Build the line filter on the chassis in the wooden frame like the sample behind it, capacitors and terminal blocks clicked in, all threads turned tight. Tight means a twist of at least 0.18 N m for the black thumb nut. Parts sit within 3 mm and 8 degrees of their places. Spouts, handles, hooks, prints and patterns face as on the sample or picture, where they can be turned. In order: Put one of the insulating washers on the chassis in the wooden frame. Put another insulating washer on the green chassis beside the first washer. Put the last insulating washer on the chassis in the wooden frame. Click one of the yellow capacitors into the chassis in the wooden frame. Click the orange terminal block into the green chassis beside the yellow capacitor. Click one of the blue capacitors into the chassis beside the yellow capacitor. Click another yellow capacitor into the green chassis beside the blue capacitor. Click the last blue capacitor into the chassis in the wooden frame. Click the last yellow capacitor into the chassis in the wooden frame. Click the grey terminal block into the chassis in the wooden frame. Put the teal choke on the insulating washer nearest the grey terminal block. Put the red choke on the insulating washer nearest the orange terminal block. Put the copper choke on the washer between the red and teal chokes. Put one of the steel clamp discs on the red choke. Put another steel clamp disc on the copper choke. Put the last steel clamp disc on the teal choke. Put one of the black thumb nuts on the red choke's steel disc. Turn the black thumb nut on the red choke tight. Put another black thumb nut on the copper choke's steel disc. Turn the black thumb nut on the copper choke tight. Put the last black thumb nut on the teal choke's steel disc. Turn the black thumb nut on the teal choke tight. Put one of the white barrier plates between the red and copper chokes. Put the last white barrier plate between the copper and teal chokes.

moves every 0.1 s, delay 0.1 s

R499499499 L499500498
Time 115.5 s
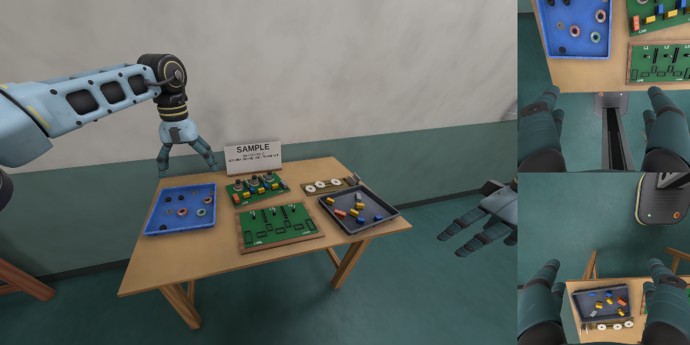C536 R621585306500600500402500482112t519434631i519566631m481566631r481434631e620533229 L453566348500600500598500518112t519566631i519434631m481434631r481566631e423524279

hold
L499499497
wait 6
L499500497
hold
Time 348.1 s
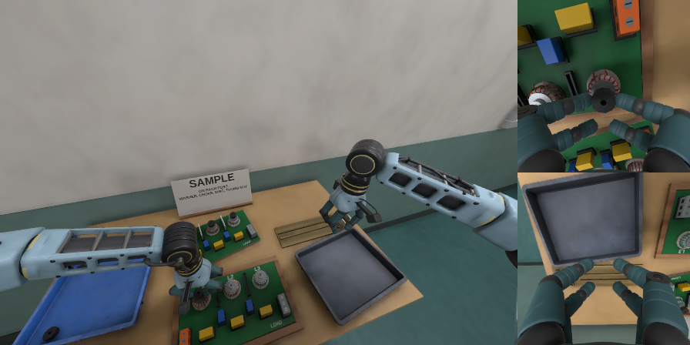C536 R558604331500600500404500472024t519480631i519520631m481520631r481479631e615563281 L460638302500600500400500491022t519519609i519481609m481485608r481515608e394556272

hold
Lt500493497
L500499499500504500500m500502500r500498500
L503499499500524500500
L507499498500548500500
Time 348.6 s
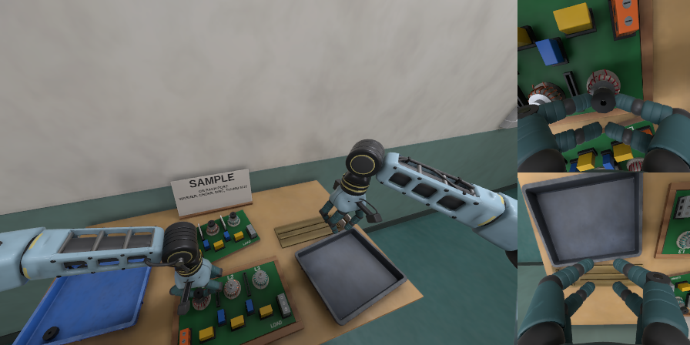C536 R558604331500600500404500472024t519480631i519520631m481520631r481479631e615563281 L460638302500600500400500495020t519517609i519482609m481491604r481509604e395556272

L510500496500565500500e508496507
L510500493500571500500e508493507
L509499491500573500500
L507499489500573500500
L504500488500573500500
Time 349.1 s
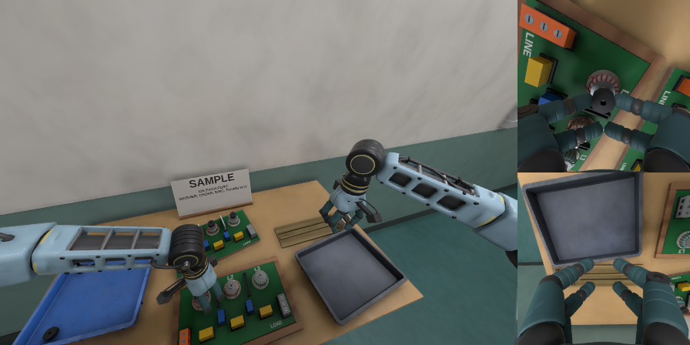C536 R558604331500600500404500472024t519480631i519520631m481520631r481479631e615563281 L464638300500600500441500581020t519517609i519482609m481491605r481509605e397554275

L502500487500573500500e500495500
L499500487500573500500e500493499
L496499487500573499500e496493496
L494499488500573499500e495494495
L491500490500573500500e493494494
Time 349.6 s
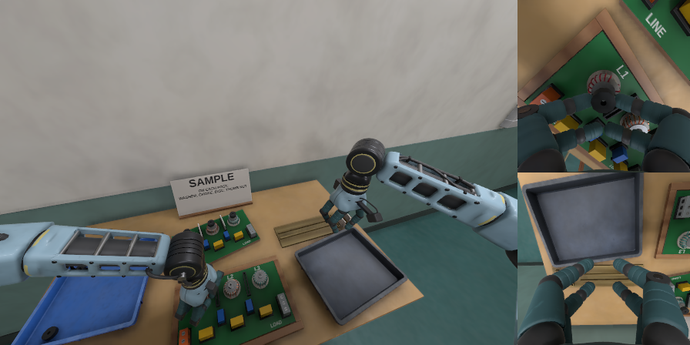C536 R558604331500600500404500472024t519480631i519520631m481520631r481479631e614563281 L464638295500600500547500588020t519517609i519482609m481491605r481509605e398552275

L489500492500573500500e494493494
L488500494500573500500
L487500497500572500500
L487500500500572500500
L488500502500573500500e494494494
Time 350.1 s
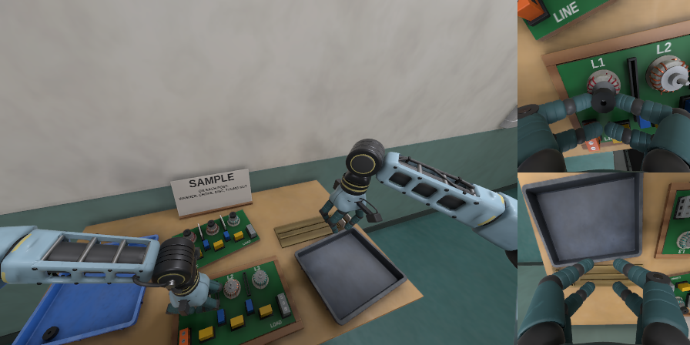C536 R558604331500600500404500472024t519480631i519520631m481520631r481479631e614562281 L460638293500600500600500496019t519517609i519482609m481491605r481509605e395549272

L488500505500573500500e496493495
L490500507500573500500e498494497
L492500509500573500500e500495499
L495500510500573500500e500496500
L497500511500573500500e502497502
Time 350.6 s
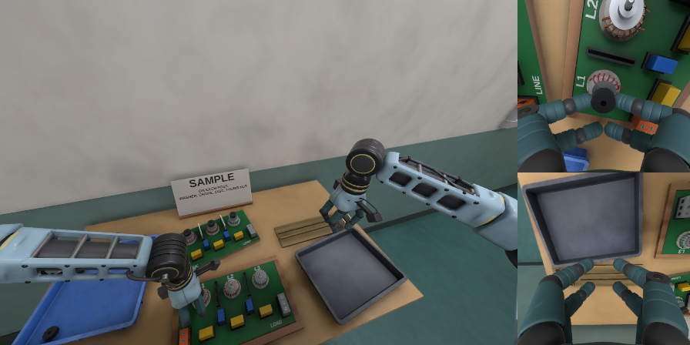C536 R558604331500600500404500472024t519480631i519520631m481520631r481479631e614563281 L456638296500600500540500408019t519517609i519482609m481491605r481509605e393547270

L500500511500573500500e504498504
L502500511500573500500e507498506
L505500510500573500500e508497507
L506500508500569500500t500495497i500508496
L505500505500548500500t500498499i500503499
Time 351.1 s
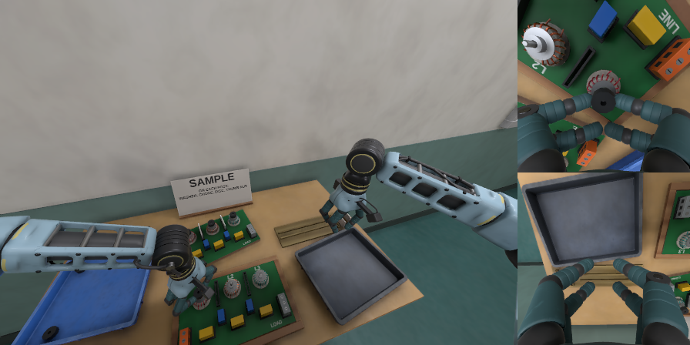C536 R558603331500600500404500472024t519480631i519520631m481520631r481479631e615562281 L457638300500600500435500424019t519517609i519482609m481491605r481509605e396545272

L503500502500525500500t500501500i500499500m500499500r500501500
Lt500503500i500497500m500497500r500503500
Lt500505500i500495500m500494501r500506501
Lt500506500i500494500m500489502r500511502
Lt500504500i500496500m500489503r500511503
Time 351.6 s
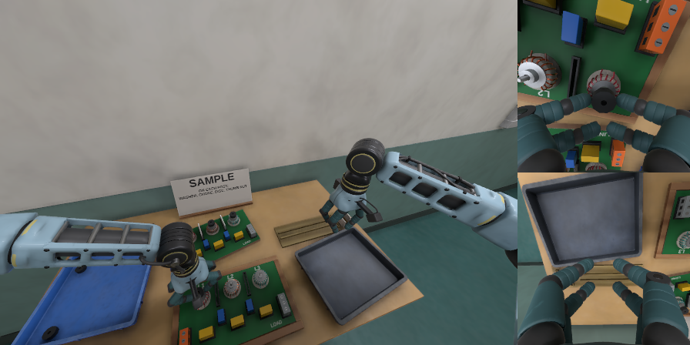C536 R558603331500600500404500472024t519480631i519520631m481520631r481479631e615562281 L458638301500600500414500449028t519522609i519478609m481488605r481512605e397545273

Lt500501500i500500499m500492503r500508503
Lt500499500r500505503
Lm500497502
Li500501500r500502501
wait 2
L496499496500475500500
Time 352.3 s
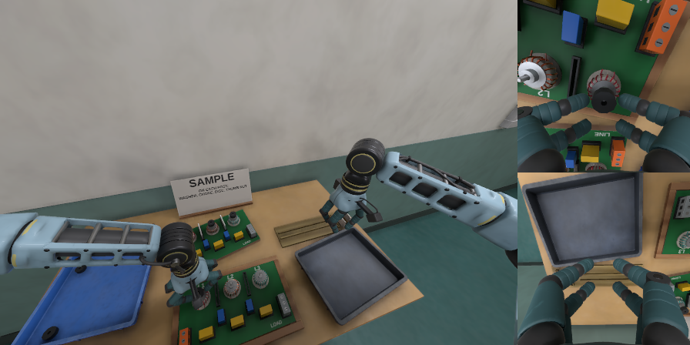C536 R558603331500600500404500472024t519480631i519520631m481520631r481479631e615562281 L458638301500600500414500449030t519523609i519477609m481477609r481523609e397545273

L494498493500450500500
L493498490500433500500
L494499488501428500500e494500494
L497500488501427500500e496500496
L499500488500427500500e495501496
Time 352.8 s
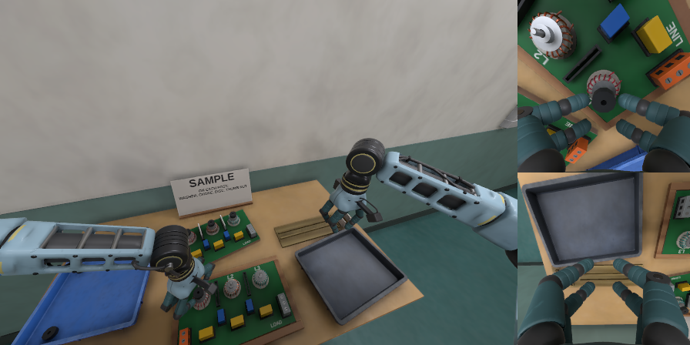C536 R558603331500600500404500472024t519480631i519520631m481520631r481479631e615562281 L456638299500600500467500406030t519523609i519477609m481477609r481523609e395546271

L502500488500427500500e497503498
L504500488500427500500e499504500
L507500490500427500500e500504502
L509499492500427499500e502505503
L510500494500427499500e505505505
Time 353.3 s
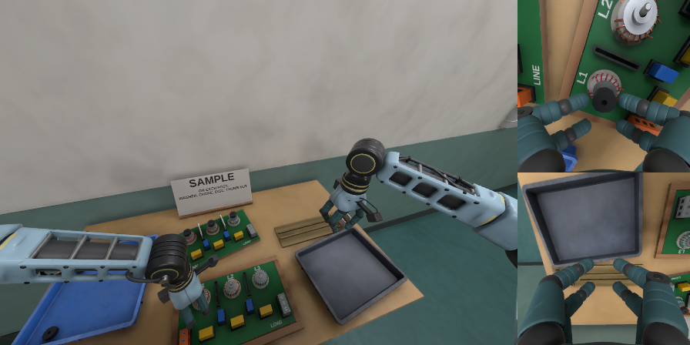C536 R558603331500600500404500472024t519480631i519520631m481520631r481479631e615562281 L457638294500600500571500429030t519523609i519477609m481477609r481523609e394547270

L511500496500427500500
L511500499500427500500
L511499501500427500500
L510499504500427500500e506505507
L509500506500427500500e507506507
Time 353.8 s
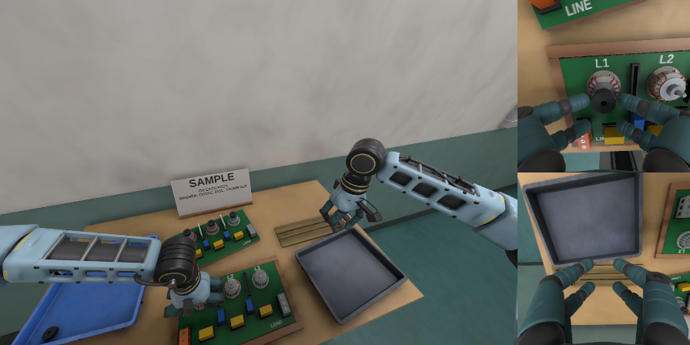C536 R558603331500600500404500472024t519480631i519520631m481520631r481479631e614562281 L462638293500600500594500533030t519523609i519477609m481477609r481523609e396549273

L507500508500427500500e506505506
L505500509500427500500e504507504
L502499509500427500500e501506502
L499500510501427500500e501507501
L497499510501427500500e500505500
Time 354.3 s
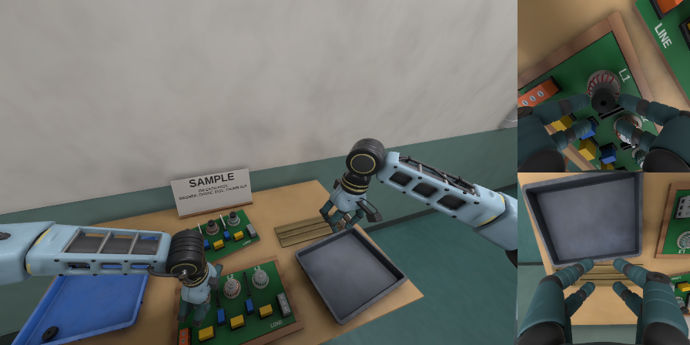C536 R558603331500600500404500472024t519480631i519520631m481520631r481479631e614562281 L465638297500600499512501599030t519523609i519477609m481477609r481523609e398552275

L495500510500427500500e498503499
L493499508500427500500
L491500507500427500500
L489500504501427500500
L489500502500431500500t500495500i500505500m500505500r500495500
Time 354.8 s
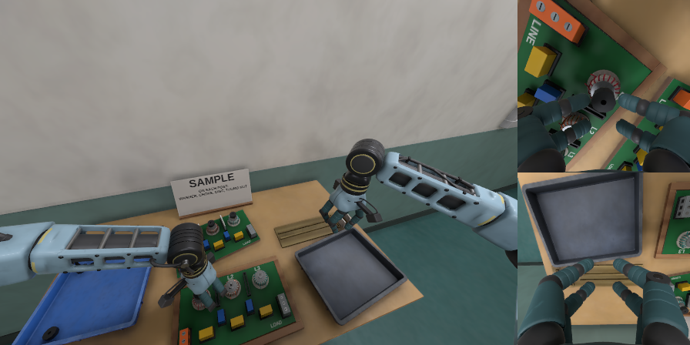C536 R558604331500600500404500472024t519480631i519520631m481520631r481479631e615562281 L463638301500600500416500553030t519523609i519477609m481477609r481523609e397554274

L492500500500452500500
L495500499500475500500t500495500i500505500m500505500r500495500e498499498
L498500499t500499500i500500501m500505500r500495500
Lt500501500m500505500r500495500
Lt500498498i500504498m500502498r500498498
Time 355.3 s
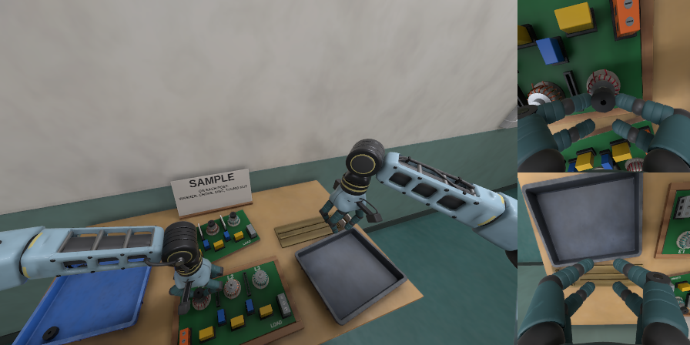C536 R558604331500600500404500472024t519480631i519520631m481520631r481479631e615562281 L460638302500600500400500491023t519519609i519480609m481482609r481518609e395555272

Lt500495497i500508495m500504496r500496496
Lt500493496i500510494m500506495r500494495
hold
Lt500493497i500510495m500504498r500496498
L500499499500504500500
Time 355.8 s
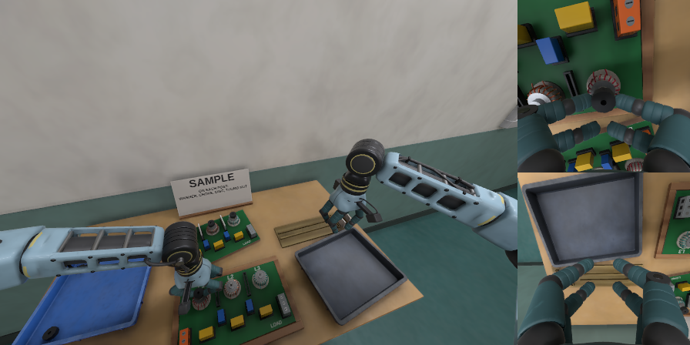C536 R558604331500600500404500472024t519480631i519520631m481520631r481479631e615562281 L460638302500600500400500491020t519518608i519481609m481489605r481511605e395555272

L504499498500525500500t500494497r500499500
L508499498500549500500
L510500496500565500500
L510500493500571500500e507496506
L508499491500573500500e506495505
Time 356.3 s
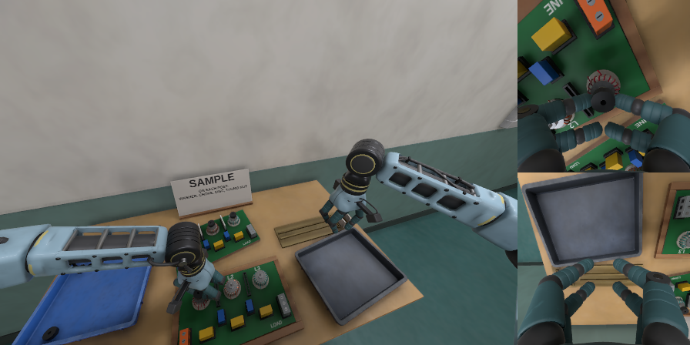C536 R558604331500600500404500472024t519480631i519520631m481520631r481479631e615562281 L462638302500600500407500537020t519517609i519481609m481491604r481509604e396555274

L506499489500573500500e506494504
L504500488500573500500e503495502
L502500487500573500500e502494501
L499499487500573499500e498493498
L496500487500573499500
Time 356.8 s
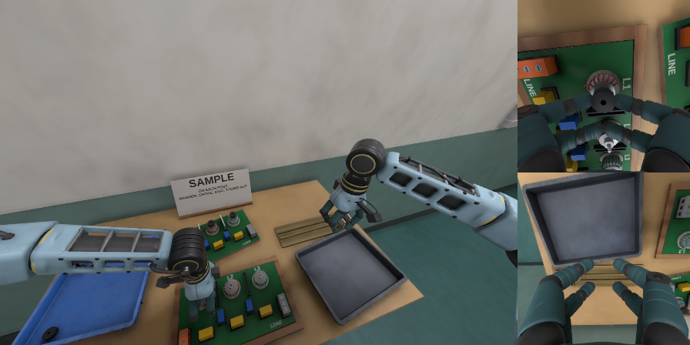C536 R558604331500600500404500472024t519480631i519520631m481520631r481479631e614562281 L465638298500600500493500600020t519517609i519482609m481491604r481509604e398553275

L493500489500573500500
L491500490500573500500
L489500492500573500500
L488500494500572500500e493492493
L487500497500572500500e493490493
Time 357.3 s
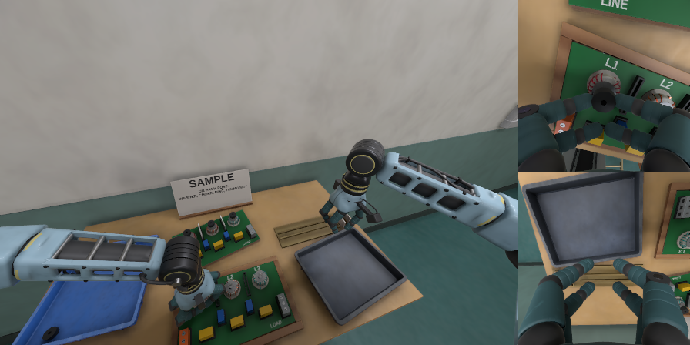C536 R558604331500600500404500472024t519480631i519520631m481520631r481479631e614563281 L462638293500600500587500550020t519518609i519482609m481491604r481509604e396551273

L487500500500573500500
L488500503500573500500
L489500505500573500500
L490500507500573500500e498495497
L492500509500573500500e500494499
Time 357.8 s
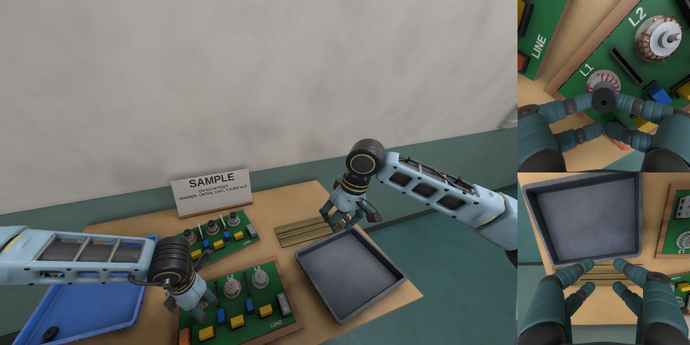C536 R558604331500600500404500472024t519480631i519520631m481520631r481479631e615563281 L458638294500600500583500444020t519518609i519482609m481491604r481509604e394548271

L495500510500573500500e502495501
L497500511500573500500e504497503
L500500511500573500500e506498505
L502500510500573500500e507498506
L505500509500573500500
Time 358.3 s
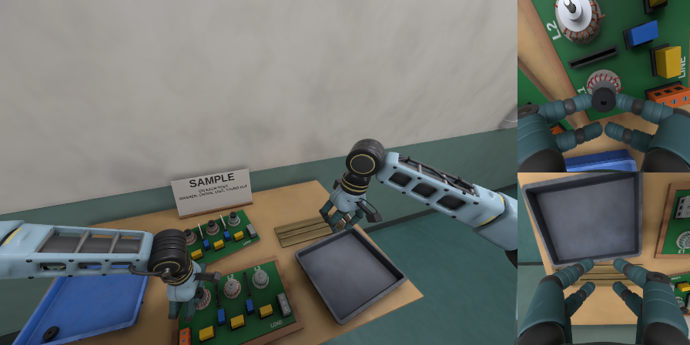C536 R558604331500600500404500472024t519480631i519520631m481520631r481479631e615563281 L456638298500600500485500401020t519518609i519482609m481491604r481509604e395546271

L506500508500569500500t500495497i500507495
L505500505500548500500t500498499i500503498
Lt500501500i500499500m500499500r500501500
Lt500503500i500497500m500497500r500503500
Lt500505500i500495500m500494500r500506500
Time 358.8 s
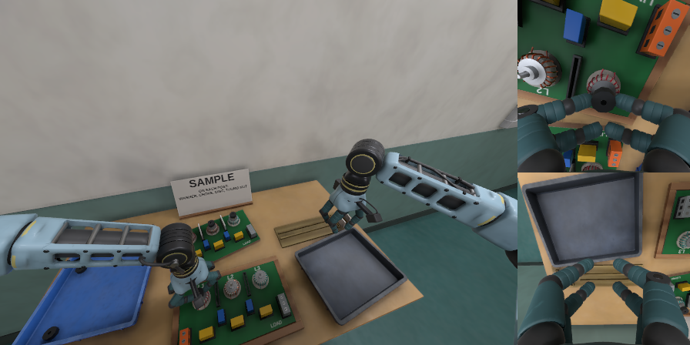C536 R558604331500600500404500472024t519480631i519520631m481520631r481479631e615562281 L457638301500600500416500446021t519518609i519481609m481491604r481509604e397546273

Lt500506500i500494500m500489503r500511503
Lt500503500i500497500m500490504r500510504
Li500499500m500492504r500508504
Lt500499500i500501500
L500499499500501500500m500497501r500503501
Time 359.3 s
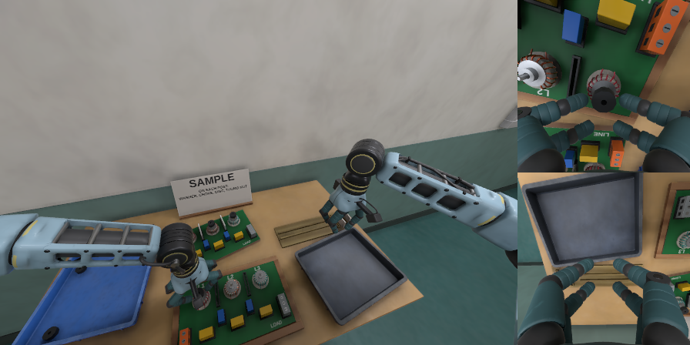C536 R558604331500600500404500472024t519480631i519520631m481520631r481479631e615562281 L458638301500600500415500447032t519524609i519476609m481480608r481520608e397546273

Lm500498501
hold
hold
L496500496501475500500
L494500493501450500500e493499494
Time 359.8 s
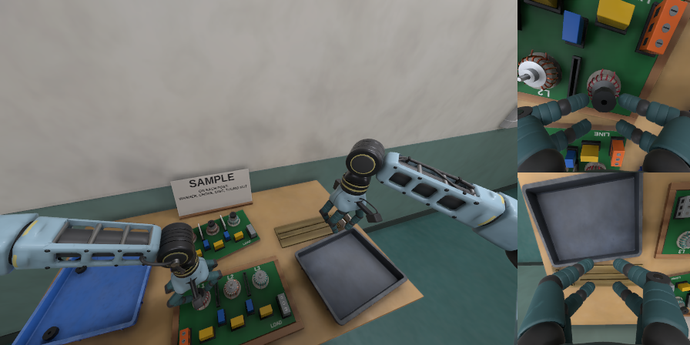C536 R558604331500600500404500472024t519480631i519520631m481520631r481479631e615562281 L458638301500600500415500448031t519523609i519476609m481477609r481523609e397546273

L493500490500433500500e492499493
L494499488500428500500e492500493
L497499488500427500500e494501495
L499500487500427500500e495502496
L502500488500427500500e497503498
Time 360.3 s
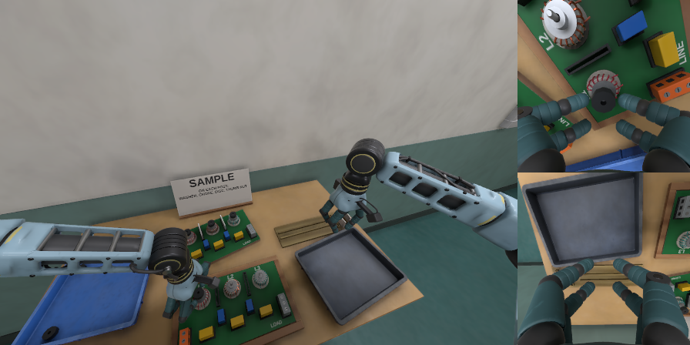C536 R558603331500600500404500472024t519480631i519520631m481520631r481479631e615562281 L455638298500600500490500401031t519523609i519476609m481477609r481523609e394546271

L505500488500427500500e498504500
L507500490500427500500e500504502
L509500492500427500500e502505504
L510500494500427500500e504505505
L511499497500427500500e505505506
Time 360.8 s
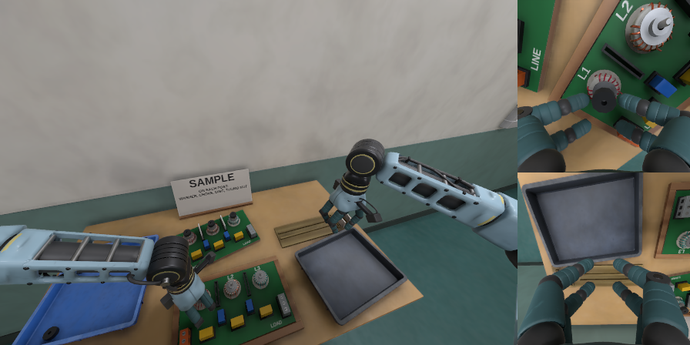C536 R558604331500600500404500472024t519480631i519520631m481520631r481479631e615563281 L458638293500600500585500447031t519523609i519476609m481477609r481523609e394548271

L511500499500427500500e507506507
L511500502501427500500
L510500504501427500500
L509499506501427500500
L506500507500427499500e504507504
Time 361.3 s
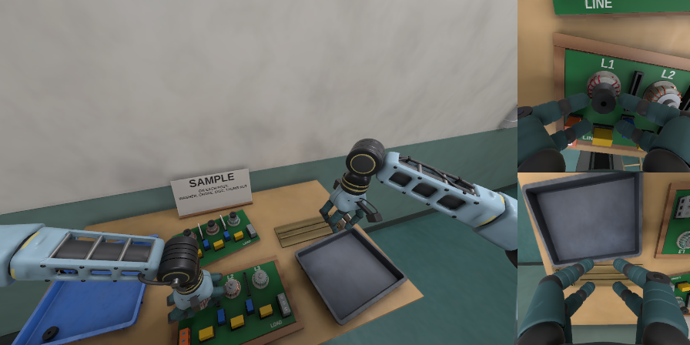C536 R558604331500600500404500472024t519480631i519520631m481520631r481479631e615562281 L463638294500600500585500553031t519523609i519476609m481477609r481523609e397550274

L504500509500427499500e505506504
L502500510500427500500e503505503
L500499511500427500500e502505502
L497499510500427500500e500506500
L495500509500427500500e496504498
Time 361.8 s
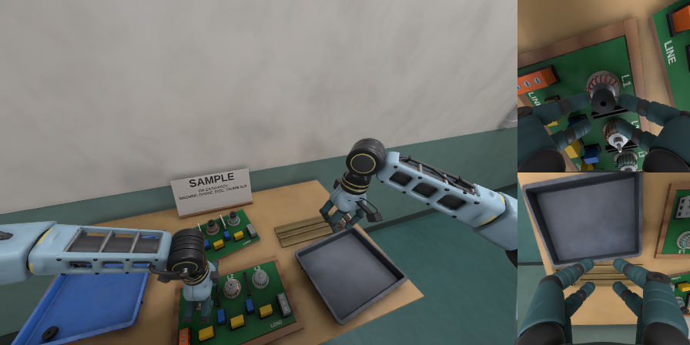C536 R558603331500600500404500472024t519480631i519520631m481520631r481479631e615562281 L465638298500600500489500599031t519523609i519476609m481477609r481523609e398552275

L492500507501427500500e496504497
L491499507501427500500e495503496
L489500504500427500500e493506494
L489500502500431500500t500495500i500505500m500505500r500495500e493505494
L492500500500452500500
